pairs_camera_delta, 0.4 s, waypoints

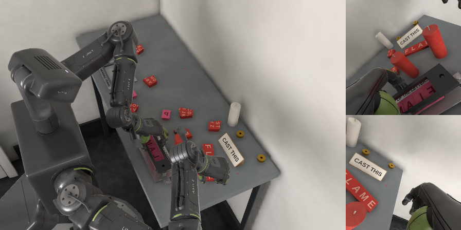R 130 202 1146, 1 65 76, 97 -20 16, 33, tips 15 13 124, 15 80 125, 6 43 74, -10 40 66, -22 39 60. L -70 109 1285, -2 64 76, -91 31 -28, 48, tips 15 -15 124, 24 -78 125, 7 -78 125, -10 -43 56, -22 -42 51. Base. Camera 1116, 0 -65 -76

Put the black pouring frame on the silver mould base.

R: position x=+0 y=+0 z=+0 grip=+1 thumb thumb_x=+0 thumb_y=+0 thumb_z=+0 index index_x=+0 index_y=+0 index_z=+0 middle middle_x=+0 middle_y=+0 middle_z=+0 ring ring_x=+0 ring_y=+0 ring_z=+0 little little_x=+1 little_y=+0 little_z=-1 | L: position x=-1 y=+2 z=+2 rotation rx=+0.3 ry=+0.1 rz=-0.5 grip=-15 thumb thumb_x=+2 thumb_y=-34 thumb_z=-9 index index_x=-1 index_y=+17 index_z=-4 middle middle_x=-1 middle_y=+18 middle_z=-5 ring ring_x=+0 ring_y=+1 ring_z=+0 little little_x=+1 little_y=+1 little_z=+1 | base forward=-1 left=+0 turn_left=+0.0
